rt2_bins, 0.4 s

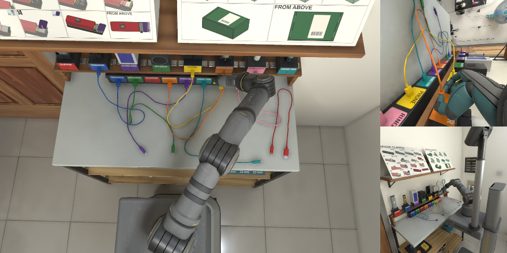R 621 -163 129, 63 4 -78, -4 100 2, 2, tips 14 28 90, 15 49 91, 6 38 53. Base. Camera 117 -52 1145, 29 1 -96, 2 -100 0

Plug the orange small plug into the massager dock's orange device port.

0 129 127 128 128 119 128 254 128 128 128 128 128 128 128 128 128 128 128 128
